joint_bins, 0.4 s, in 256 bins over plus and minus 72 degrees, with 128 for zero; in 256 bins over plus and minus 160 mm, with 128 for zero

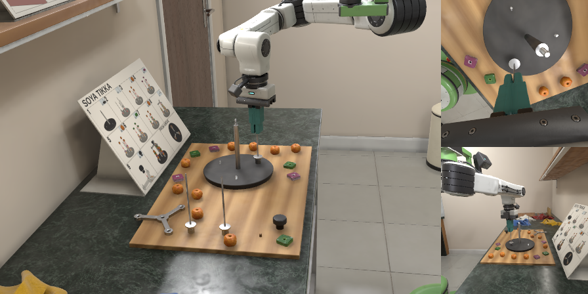R joints 54 85 -100 121 -99 84 -5, 672 34 956, 0 0 -100, 95 -30 0, 3. Torso joints 456. Base. Camera 475 1347 1494, 20 -89 -41, -98 -20 -6

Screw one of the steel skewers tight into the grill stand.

129 122 132 128 125 135 211 1 129 128 128 128
